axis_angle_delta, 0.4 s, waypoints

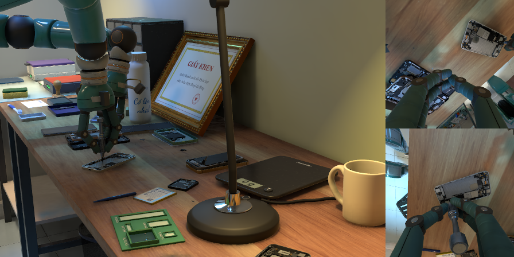R 498 -99 55, 1 0 -100, 96 26 1, 3, tips 0 -9 145, 12 9 146, -12 13 146. L 562 48 56, -29 -12 -95, -70 -65 29, 0, tips 0 6 145, 12 -4 146, -12 -3 146. Base. Camera 172 -1256 391, 43 87 -25, 90 -45 -2

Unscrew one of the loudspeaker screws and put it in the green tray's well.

right position: -0.1 -0.1 -0.1; gripper: 0.0; thumb: 0.0 1.4 -0.7; index: 0.0 -0.5 -0.2; middle: 0.0 -1.8 -0.8
left position: 0.0 0.0 0.0; thumb: 0.0 -0.2 -0.1; index: 0.0 0.2 -0.1; middle: 0.0 0.2 0.0
base: 0.0 0.0 0.0
